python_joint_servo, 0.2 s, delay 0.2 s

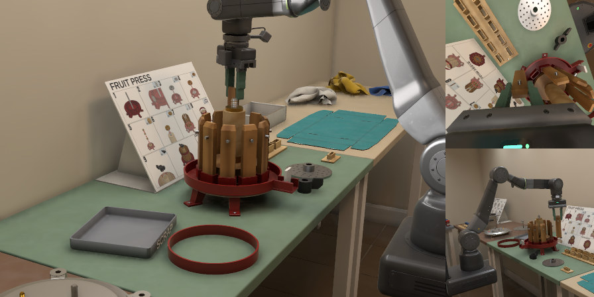R joints 8 39 57 0 84 -70, 631 -146 229, 0 0 -100, -88 48 0, 33. Torso joints 378. Base. Camera -51 1274 542, 43 -86 -28, -89 -45 2
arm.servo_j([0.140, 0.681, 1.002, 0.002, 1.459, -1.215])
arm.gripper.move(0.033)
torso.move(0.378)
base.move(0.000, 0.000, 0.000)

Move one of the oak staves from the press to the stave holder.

arm.servo_j([0.204, 0.787, 0.872, 0.003, 1.483, -0.672])
arm.gripper.move(0.000)
